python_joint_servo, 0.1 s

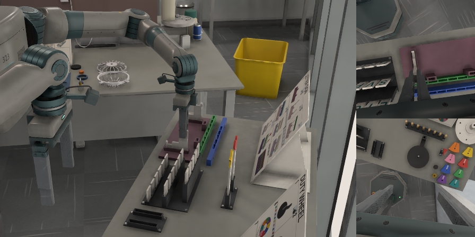R joints 104 79 -80 138 -70 103 -118, 363 -381 333, 0 0 -100, 0 -100 0, 128. L joints 78 49 -92 105 79 -81 47, 581 285 89, 0 0 -100, 16 99 0, 7. Torso joints 736. Base. Camera 682 -1197 921, -7 88 -46, 100 9 2
right.servo_j([1.818, 1.376, -1.401, 2.416, -1.225, 1.803, -2.057])
right.gripper.move(0.128)
left.servo_j([1.356, 0.863, -1.600, 1.828, 1.383, -1.418, 0.817])
left.gripper.move(0.007)
torso.move(0.736)
base.move(0.000, 0.000, 0.000)

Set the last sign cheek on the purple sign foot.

left.servo_j([1.351, 0.862, -1.602, 1.827, 1.379, -1.413, 0.817])
left.gripper.move(0.000)
base.move(0.000, 0.000, -0.001)
